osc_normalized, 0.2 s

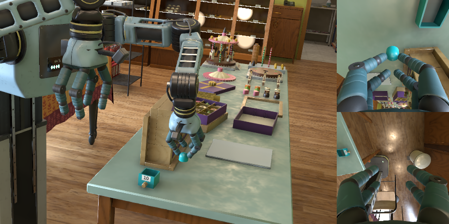R 423 -282 315, 0 0 -100, 6 -100 0, 54, tips 19 -35 131, 19 35 131, -19 35 131, -19 -36 131. L 464 125 97, -6 35 -94, -99 -17 0, 19, tips 19 17 131, 19 -18 131, -19 -12 129, -19 10 129. Base. Camera 940 -907 582, -44 84 -32, 87 49 9

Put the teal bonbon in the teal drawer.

[-0.002, -0.002, 0.000, 0.000, 0.000, 0.000, 0.04, 0.000, 0.000, 0.000, 0.000, 0.000, 0.000, 0.000, 0.000, 0.000, 0.000, 0.000, 0.000, -0.170, -0.196, -0.014, 0.000, 0.000, 0.000, 0.92, 0.000, 0.000, 0.000, 0.000, 0.000, 0.000, 0.000, 0.000, 0.000, 0.000, 0.000, 0.000, 0.000, 0.000, 0.000]
